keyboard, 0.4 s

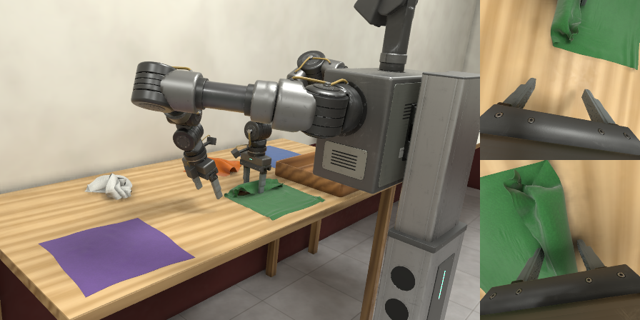R 85 531 1484, 0 100 0, -68 0 73, 65. L -66 491 1315, 31 91 29, 68 0 -73, 90. Base. Camera 1346, 2 28 96, 100 -7 0

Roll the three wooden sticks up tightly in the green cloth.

R> a2 w2 x8
